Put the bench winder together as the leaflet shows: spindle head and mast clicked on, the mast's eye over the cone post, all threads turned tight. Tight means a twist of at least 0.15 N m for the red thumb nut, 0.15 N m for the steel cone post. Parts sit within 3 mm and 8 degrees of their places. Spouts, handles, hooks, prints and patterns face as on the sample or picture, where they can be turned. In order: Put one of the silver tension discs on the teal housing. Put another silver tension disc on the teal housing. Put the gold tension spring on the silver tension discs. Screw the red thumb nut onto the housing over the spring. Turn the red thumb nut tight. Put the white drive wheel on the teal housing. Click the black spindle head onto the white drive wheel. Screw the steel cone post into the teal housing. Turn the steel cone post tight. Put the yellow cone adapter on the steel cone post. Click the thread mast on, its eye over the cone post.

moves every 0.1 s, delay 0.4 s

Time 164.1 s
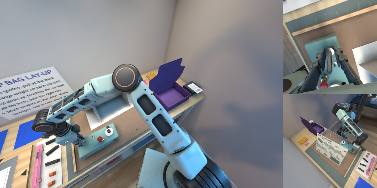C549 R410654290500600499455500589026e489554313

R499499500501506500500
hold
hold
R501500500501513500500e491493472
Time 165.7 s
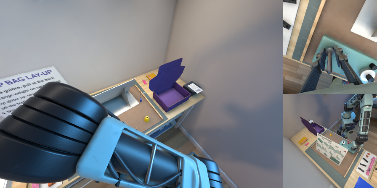C549 R409654290499600500531500595026e474531263

hold
R500500501501500500512
hold
hold
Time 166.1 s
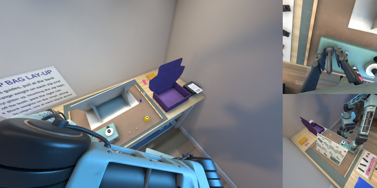C549 R409654290499600500547501588026e471533252

hold
R501500500500496500500
R501500500500481500500
R500500500500465500500
R500500499500454500500
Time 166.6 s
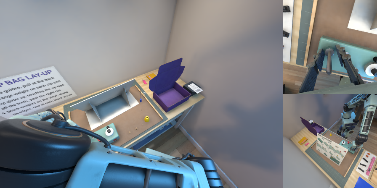C549 R409654291499600500547500588038e471533252

R500499500500447500500
R500499500500445500500
R499499500500445500500
R500500500500445500500
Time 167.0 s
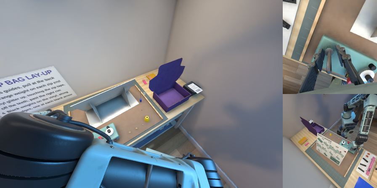C549 R410654291499600501522500598038e471532254

R500500500499445500500
R500500500499445500500
R500499500500445500500
R500499499500445500500
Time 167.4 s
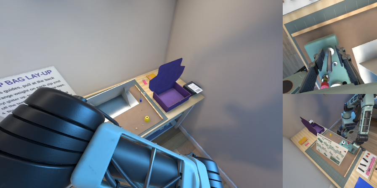C549 R410653291499600501445499583038e474531262

R500500500500445500500
R500500500500445500500
R501500500500445500500
R500500500500445500500
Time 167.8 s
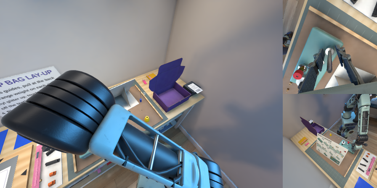C549 R410654291499600500403499526038e476530269

R500500500499445500500
R500500500499445500500
R500500501500445500500
R500499500500445500500
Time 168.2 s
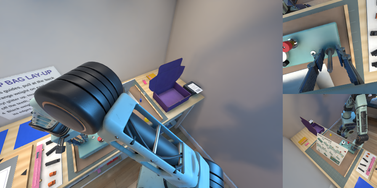C549 R410653291499600501421500438038e479530276

R499499500500445500500
R500500500500445500500
R500500500500444500500
R500500500500445500500
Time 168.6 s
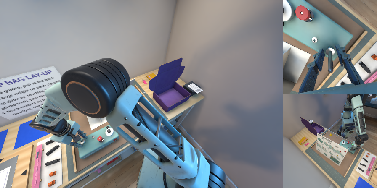C549 R410653291499600500482500402038e481532284

R500500500500445500500
R499500500500445500500
R500500500500445500500
R500500500500445500500
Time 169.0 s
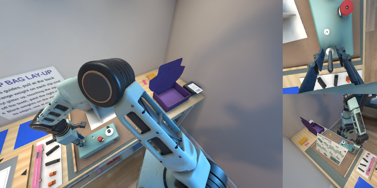C549 R410653291500600500568501427038e483535291

R500500500500445500500
R500500500500445500500
R500500500500445500500
R500499500500444500500
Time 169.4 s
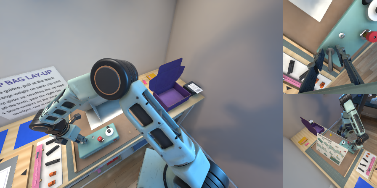C549 R410653291500600501600500500038e485539298

R500499500500445500500
R500500500500445500500
R500500500500451500476
R500500500500470500500
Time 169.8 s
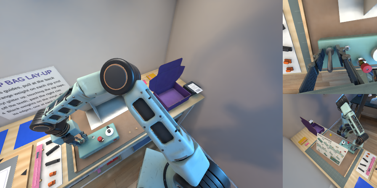C549 R410653291499600501568500573038e487543304

R500500499500489500500
hold
hold
hold
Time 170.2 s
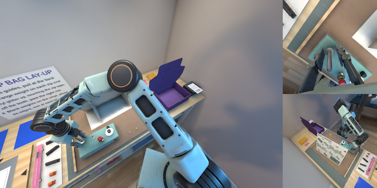C549 R410653291499600501496499600037e489548309

hold
R500500501500516500500
R500500502500533500500
R500501502500546500500
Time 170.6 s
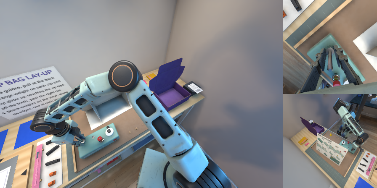C549 R410653290499600501486499599026e489549310

R500501502500553500500
R500501502501555500500
R500501502501556500500
R500501502501557500500
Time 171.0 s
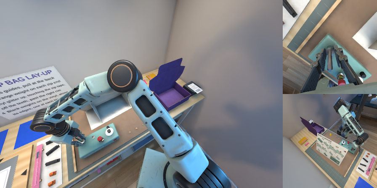C549 R410653290499600501501499600026e488547308

R500501502500557500500
R501501502500557499500
R501501502501557499500
R501501502501557499500
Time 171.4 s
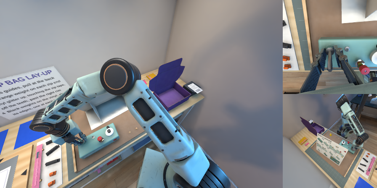C549 R410653291499600501577500564026e487542303

R501501502501556499500
R501501501501556499500
R501501501500556499500
R501501501500556499500
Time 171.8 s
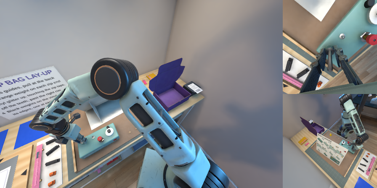C549 R410653291500600500600500496026e485537296

R501501501500556499500
R501501501500556499500
R501501501500556499500
R501501501500556499500
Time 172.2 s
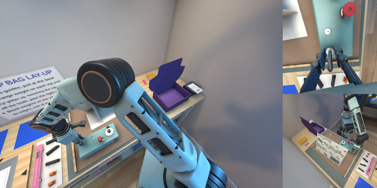C549 R410653291500600500556500417026e483534289

R501501500500556499500
R501501500501556500500
R501501500501556500500
R501501500500556499500
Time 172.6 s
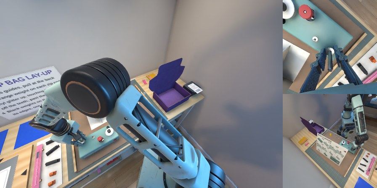C549 R410653291500600499488499401026e481532282

R500501501500556499500
R500501501500556499500
R500501501501556499500
R500501501501556499500
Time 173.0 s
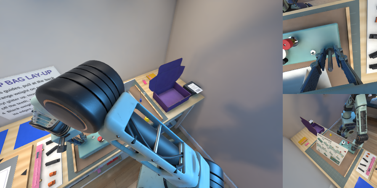C549 R410653290498600500413498451026e479530275

R500501501501555500500
R500501501500555500500
R500501501500552500500
R499501500501534500500
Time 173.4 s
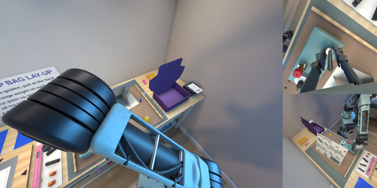C549 R409653290498600499405499531026e476530268

R500500500500496500500
hold
hold
hold
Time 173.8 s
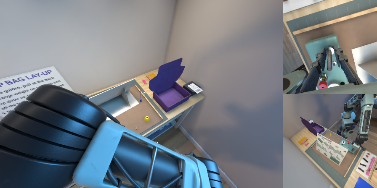C549 R409653291498600500448499586026e474530260

hold
R500500500500504500500
R500500500500508500500
hold
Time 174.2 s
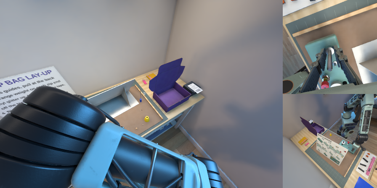C549 R410653290498600500453499588025e474530260

hold
hold
R500500500500506500500
R500500500499510500500
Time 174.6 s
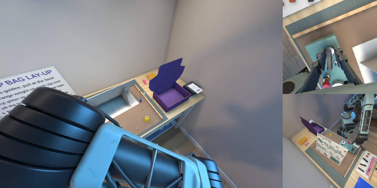C549 R410653290498600500458499591025e474530260

R500500500500508500500
hold
hold
R500500500500501500513
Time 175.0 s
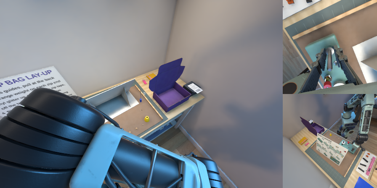C549 R410653290498600500462499592025e474530260

hold
hold
hold
hold
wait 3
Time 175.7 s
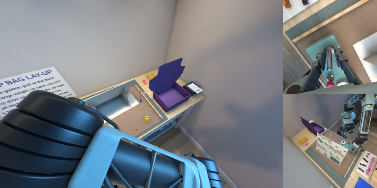C549 R410653290498600500468499595025e474530259

R500499500
R500491500
R502483502500499500510
R511478508500495500500
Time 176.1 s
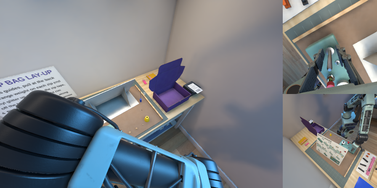C549 R410653290498600500468499595038e474530259

R523478515500490500500
R533481522499486500500
R541484527499483499500
R545487529500481499500
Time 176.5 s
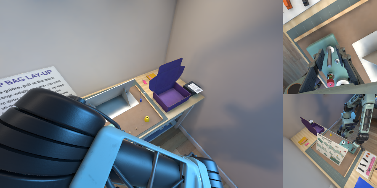C549 R410649291498600500468499595039e476528259

R546489527500481499500
R545494524500482499500
R545499523500482499500
R544504519500482499500
